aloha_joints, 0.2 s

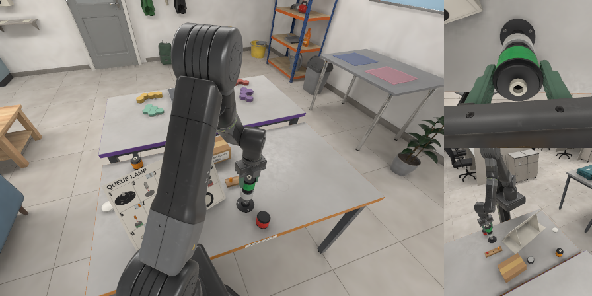R joints 53 45 96 0 39 -45, 283 -405 171, 0 0 -100, -13 -99 0, 55. Torso joints 528. Base. Head -31 43. Camera -98 -46 834, 62 -38 -68, -52 -85 0
[0.922, 0.787, 1.680, -0.008, 0.673, -0.790, 0.50, 0.528, 0.000, 0.000, 0.000, -0.550, 0.750]

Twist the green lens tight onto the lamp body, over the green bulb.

[0.921, 0.822, 1.684, -0.009, 0.632, -0.788, 0.47, 0.528, 0.000, 0.000, 0.000, -0.549, 0.749]
